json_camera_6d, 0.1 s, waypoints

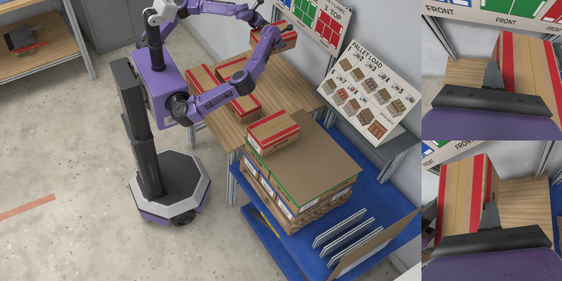R 361 -501 2013, 39 -1 92, 59 77 -24, 0. L 313 -623 2103, 75 14 65, 37 72 -59, 0. Base. Camera 1705, -2 -60 -80
{"right": {"position": [0.361, -0.501, 2.013], "rotation": [0.712, -0.632, -0.305, 0.586, 0.775, -0.237], "gripper": 0.000}, "left": {"position": [0.313, -0.623, 2.103], "rotation": [0.548, -0.682, -0.484, 0.374, 0.717, -0.588], "gripper": 0.000}, "base": [0.000, 0.000, 0.000]}

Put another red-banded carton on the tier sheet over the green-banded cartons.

{"right": {"position": [0.354, -0.507, 2.014], "rotation": [0.706, -0.638, -0.306, 0.601, 0.769, -0.218], "gripper": 0.000}, "left": {"position": [0.312, -0.619, 2.096], "rotation": [0.544, -0.684, -0.486, 0.367, 0.715, -0.596], "gripper": 0.000}, "base": [-0.081, 0.000, 0.010]}
